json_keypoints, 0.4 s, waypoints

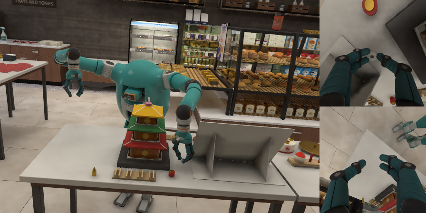R 473 -232 213, 0 0 -100, -85 53 0, 31, tips 0 -24 145, 12 23 146, -12 24 146. L 619 484 53, -2 9 -100, -38 -92 -7, 15, tips 0 17 145, 12 -14 146, -12 -16 146. Base. Camera 1713 694 678, -90 -29 -32, -33 94 8
{"right": {"points": [472.6, -231.4, 333.0, 494.2, -244.9, 213.0, 451.1, -218.2, 213.0], "thumb": [0.0, -24.2, 145.1], "index": [11.5, 23.5, 146.3], "middle": [-11.5, 23.6, 146.2]}, "left": {"points": [622.0, 473.3, 172.1, 612.6, 467.6, 51.3, 625.8, 499.6, 53.7], "thumb": [0.0, 17.2, 145.1], "index": [11.5, -13.8, 145.9], "middle": [-11.5, -15.5, 146.3]}, "base": [0.0, 0.0, 0.000]}

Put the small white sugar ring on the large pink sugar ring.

{"right": {"points": [472.4, -231.5, 333.2, 494.2, -245.1, 213.2, 450.8, -218.3, 213.1], "thumb": [0.0, -24.9, 145.2], "index": [11.5, 23.9, 146.1], "middle": [-11.5, 23.7, 146.1]}, "left": {"points": [590.9, 435.0, 288.7, 585.0, 434.6, 168.4, 592.8, 453.0, 169.6], "thumb": [0.0, 11.2, 142.7], "index": [11.5, -10.5, 145.0], "middle": [-11.5, -10.7, 144.5]}, "base": [0.2, 0.0, 0.000]}
